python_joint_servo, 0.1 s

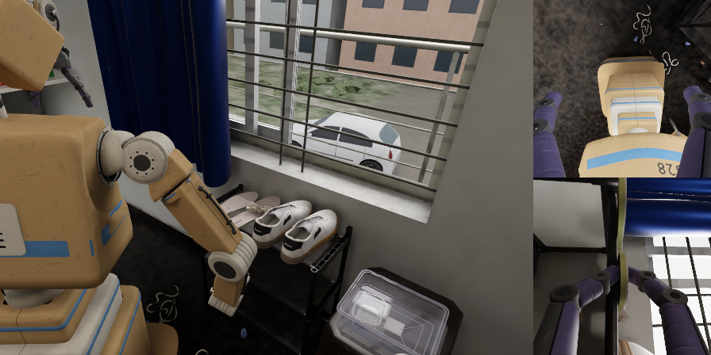R joints -3 40 -58 61 74 28 70, 364 -421 538, 99 12 7, -7 -1 100, 0, tips 0 -9 146, 0 7 146. L joints 166 -13 -141 72 -32 81 -81, 405 55 962, 0 0 -100, 0 -100 0, 126, tips 0 75 146, 0 -74 147. Torso joints 249. Base. Camera -588 -486 1268, 87 -5 -48, -4 -100 3
right.servo_j([-0.056, 0.701, -1.007, 1.059, 1.293, 0.487, 1.214])
right.gripper.move(0.000)
right.move_thumb(0.000, -0.009, 0.146)
right.move_index(0.000, 0.007, 0.146)
left.servo_j([2.889, -0.229, -2.465, 1.252, -0.554, 1.413, -1.415])
left.gripper.move(0.126)
left.move_thumb(0.000, 0.075, 0.146)
left.move_index(0.000, -0.074, 0.147)
torso.move(0.249)
base.move(0.000, 0.000, 0.000)

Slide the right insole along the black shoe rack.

right.servo_j([-0.057, 0.704, -1.009, 1.063, 1.293, 0.484, 1.213])
right.move_thumb(0.000, 0.011, 0.133)
right.move_index(0.000, -0.024, 0.126)
